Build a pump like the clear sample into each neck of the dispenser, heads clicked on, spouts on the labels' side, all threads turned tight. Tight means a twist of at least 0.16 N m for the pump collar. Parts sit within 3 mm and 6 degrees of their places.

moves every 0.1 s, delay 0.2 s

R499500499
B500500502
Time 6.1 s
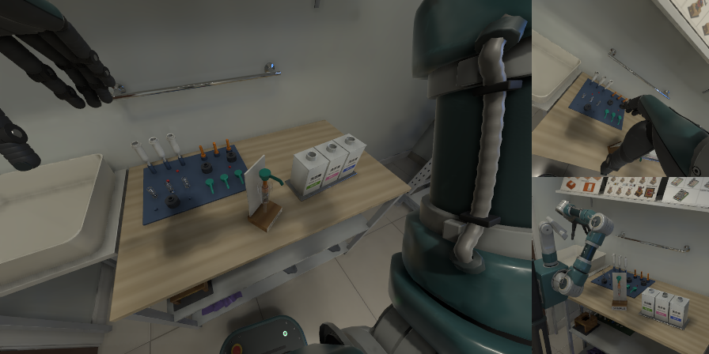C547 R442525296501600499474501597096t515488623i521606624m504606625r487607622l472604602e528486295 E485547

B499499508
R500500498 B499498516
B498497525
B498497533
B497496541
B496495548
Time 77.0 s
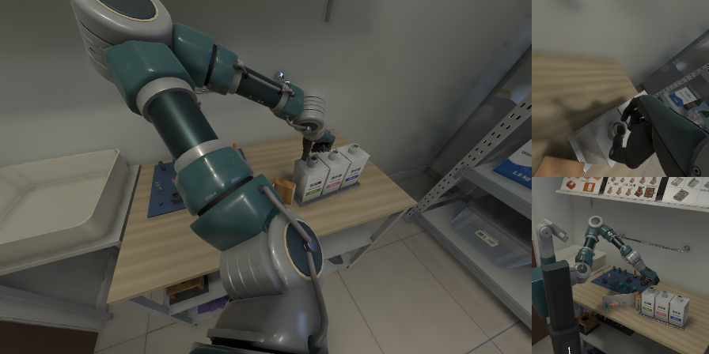C545 R530592370499600501564500577014t517526606i518568608m506543574r490541563l479539558e447506319 E416545

R431500508500496500500r500500502
R431501508500497500500
R431503508499497500500r500499501
R431506508499497501500e472532466
R432508508500497501500e478532470
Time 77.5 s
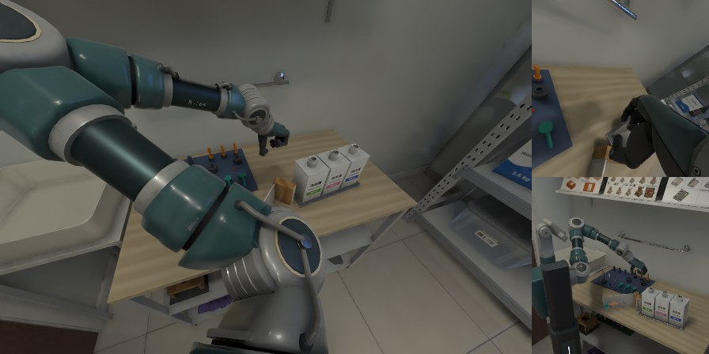C545 R491591376501600500559499581014t517526606i518568608m506543574r490541565l478539560e428516296 E416545

R432509507500497501500e481533473
R432511507500496501500e487525478
R433513507500496501500e495508485
R434515508500497501500e500498494
R434517508500497501500e501498501
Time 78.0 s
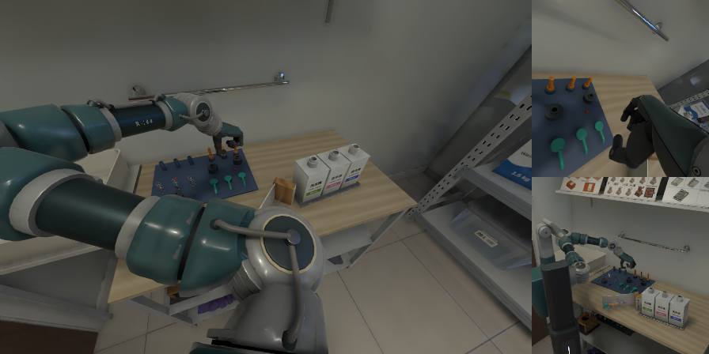C545 R459596380500600500554500584014t517526606i518568608m506543574r490540566l478539560e420529282 E416545

R434521508500496501500e500503506
R436525507501496501500e496516508
R439530507501497501500
R442536506500497500500
R448541505500497500500
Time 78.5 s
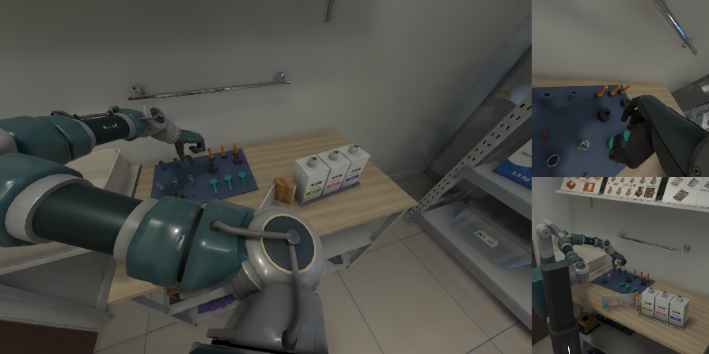C545 R425607385500600500548500588014t517526606i518568608m506543574r490540566l478539560e418535283 E416545

R457545504500496501500e498542515
R469543503e500536516
R482536502500498501500e502530514
R493524500e502520508
R499510499
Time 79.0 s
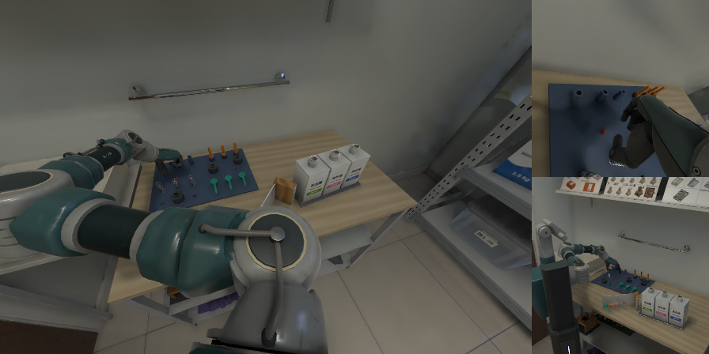C545 R402629388501600499544500590014t517526606i518568608m506543574r490540566l478539560e417556289 E416545

hold
hold
hold
hold
hold
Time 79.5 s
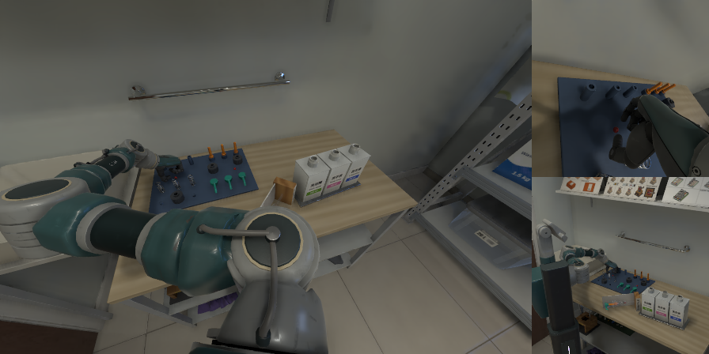C545 R401633388500600499543500590014t517526606i518568608m506543574r490540566l478539560e417558290 E416545

hold
R501498500
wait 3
Re501505500
Re501514497
R501500498e501521495
Re501523497
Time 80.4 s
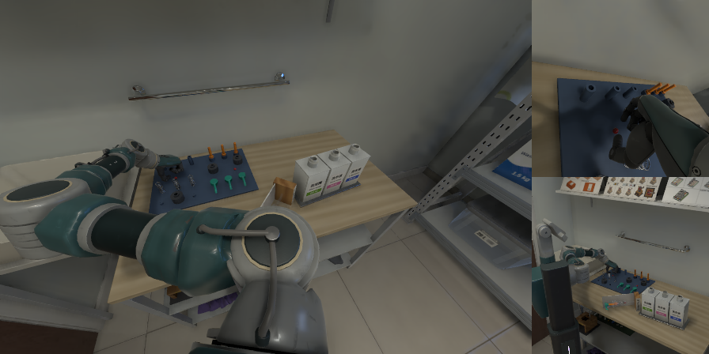C545 R401634388500600500543500590014t517526606i518568608m506543574r490540566l478539560e417560289 E416545

Re502519497
hold
hold
hold
R503507499
